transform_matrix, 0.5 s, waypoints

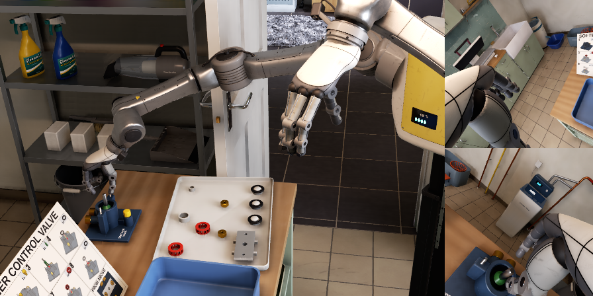R 599 -791 131, 1 0 -100, 62 -78 0, 23, tips 14 23 134, 16 76 135, 7 47 77, -11 44 68. L 653 5 626, 0 0 -100, -100 0 0, 104, tips 9 10 133, 25 -112 135, 7 -113 135, -11 -113 131. Base. Camera 1355 527 1096, -60 -63 -50, -70 71 -5
right matrix: 0.784 0.620 0.007 0.599 0.620 -0.784 0.001 -0.791 0.006 0.004 -1.000 0.131; gripper: 0.023; thumb: 0.014 0.023 0.134; index: 0.016 0.076 0.135; middle: 0.007 0.047 0.077; ring: -0.011 0.044 0.068
left matrix: 0.001 -1.000 -0.002 0.653 -1.000 -0.001 0.003 0.005 -0.003 0.002 -1.000 0.626; gripper: 0.104; thumb: 0.009 0.010 0.133; index: 0.025 -0.112 0.135; middle: 0.007 -0.113 0.135; ring: -0.011 -0.113 0.131
base: 0.000 0.000 0.000

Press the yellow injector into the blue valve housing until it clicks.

right matrix: 0.961 0.277 -0.004 0.581 0.277 -0.961 0.002 -0.768 -0.003 -0.003 -1.000 0.147; gripper: 0.021; thumb: 0.014 0.024 0.134; middle: 0.007 0.047 0.080; ring: -0.011 0.044 0.071
left matrix: 0.001 -1.000 -0.003 0.653 -1.000 -0.001 0.003 0.006 -0.003 0.003 -1.000 0.626
